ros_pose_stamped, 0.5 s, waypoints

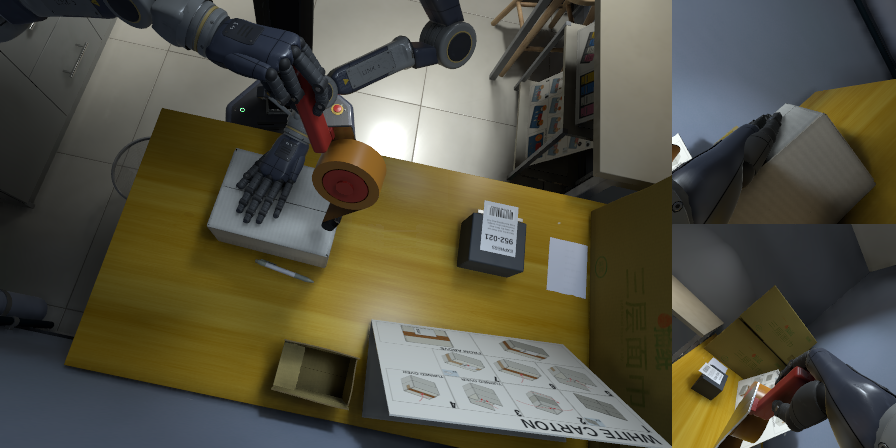R 490 45 1157, 40 50 -77, 23 76 61, 16, tips 14 30 124, 23 61 125, 5 62 126, -11 43 56, -22 42 51. L 483 -41 806, 39 -23 -89, -77 44 -46, 28, tips 51 -105 74, 27 -143 97, 5 -153 102, -17 -145 97, -40 -123 85. Base. Camera 810 31 1645, -29 8 -95, 5 100 7
right_pose: {position: {x: 0.4899, y: 0.0449, z: 1.1568}, orientation: {x: 0.174, y: 0.925, z: 0.299, w: 0.158}}
right_gripper: {position: 0.0162}
right_thumb: {thumb_x: 0.0145, thumb_y: 0.0304, thumb_z: 0.1237}
right_index: {index_x: 0.0229, index_y: 0.0610, index_z: 0.1254}
right_middle: {middle_x: 0.0053, middle_y: 0.0623, middle_z: 0.1260}
right_ring: {ring_x: -0.0106, ring_y: 0.0431, ring_z: 0.0555}
right_little: {little_x: -0.0221, little_y: 0.0421, little_z: 0.0508}
left_pose: {position: {x: 0.4826, y: -0.0407, z: 0.8062}, orientation: {x: -0.485, y: 0.842, z: -0.206, w: 0.115}}
left_gripper: {position: 0.0283}
left_thumb: {thumb_x: 0.0508, thumb_y: -0.1052, thumb_z: 0.0741}
left_index: {index_x: 0.0272, index_y: -0.1435, index_z: 0.0967}
left_middle: {middle_x: 0.0049, middle_y: -0.1534, middle_z: 0.1016}
left_ring: {ring_x: -0.0170, ring_y: -0.1449, ring_z: 0.0973}
left_little: {little_x: -0.0403, little_y: -0.1231, little_z: 0.0848}
base: {forward: 0.0000, left: 0.0000, turn_left: 0.000}

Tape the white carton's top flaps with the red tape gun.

right_pose: {position: {x: 0.4912, y: 0.1547, z: 1.1248}, orientation: {x: 0.172, y: 0.954, z: 0.158, w: 0.190}}
right_gripper: {position: 0.0016}
right_thumb: {thumb_x: 0.0159, thumb_y: 0.0606, thumb_z: 0.1109}
right_index: {index_x: 0.0205, index_y: 0.0436, index_z: 0.1183}
right_middle: {middle_x: 0.0050, middle_y: 0.0432, middle_z: 0.1157}
right_ring: {ring_x: -0.0108, ring_y: 0.0433, ring_z: 0.0552}
right_little: {little_x: -0.0214, little_y: 0.0412, little_z: 0.0515}
left_pose: {position: {x: 0.4811, y: -0.0401, z: 0.7973}, orientation: {x: -0.488, y: 0.843, z: -0.195, w: 0.114}}
left_gripper: {position: 0.0247}
left_thumb: {thumb_x: 0.0531, thumb_y: -0.1042, thumb_z: 0.0745}
left_index: {index_x: 0.0269, index_y: -0.1409, index_z: 0.0994}
left_middle: {middle_x: 0.0041, middle_y: -0.1472, middle_z: 0.1075}
left_ring: {ring_x: -0.0176, ring_y: -0.1418, ring_z: 0.1011}
left_little: {little_x: -0.0401, little_y: -0.1225, little_z: 0.0855}
base: {forward: 0.0000, left: 0.0002, turn_left: 0.000}
